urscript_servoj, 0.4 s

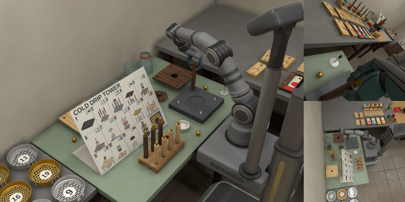R joints 0 32 -20 74 -13 104 140, 424 -158 171, 0 0 -100, -94 -34 0, 13, tips 13 25 104, 20 51 105, 5 51 105. Torso joints 436. Base. Camera -386 1197 1237, 48 -61 -63, -79 -62 -1
servoj([-0.0079, 0.5554, -0.3572, 1.2946, -0.2219, 1.8222, 2.4435])
rq_move(214)
set_thumb([0.013, 0.025, 0.104])
set_index([0.020, 0.051, 0.105])
set_middle([0.005, 0.051, 0.105])
set_torso([0.436])
set_base([0.000, 0.000, 0.0000])

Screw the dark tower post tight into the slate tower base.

servoj([0.0035, 0.5833, -0.3698, 1.2498, -0.1770, 1.8669, 2.4975])
rq_move(255)
set_thumb([0.015, 0.036, 0.102])
set_index([0.019, 0.045, 0.103])
set_middle([0.005, 0.048, 0.104])
